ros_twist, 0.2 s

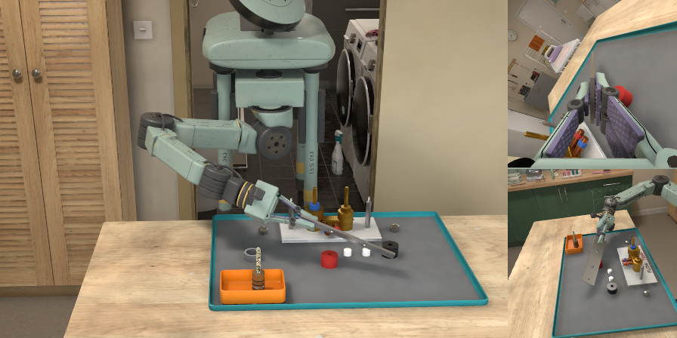R 772 66 110, 34 90 -27, 52 -42 -74, 4. Base. Camera 2307 -104 879, -92 2 -38, 3 100 0

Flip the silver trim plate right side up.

twist: {linear: {x: 0.001, y: 0.000, z: 0.002}, angular: {x: -0.52, y: -1.31, z: 0.38}}
gripper: {position: 0.000}
cmd_vel: {linear: {x: 0.000, y: 0.000}, angular: {z: 0.00}}
